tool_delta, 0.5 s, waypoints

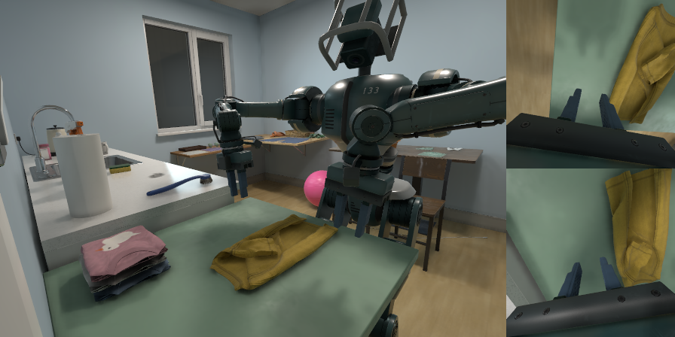R -53 231 690, 9 99 -9, 69 -12 -71, 34. L 185 237 463, -9 99 10, -69 -14 71, 34. Base. Camera 1182, -1 23 97, 100 5 0

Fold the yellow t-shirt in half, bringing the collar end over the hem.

R383536544474500500500 L631599560507500500500 B500500500
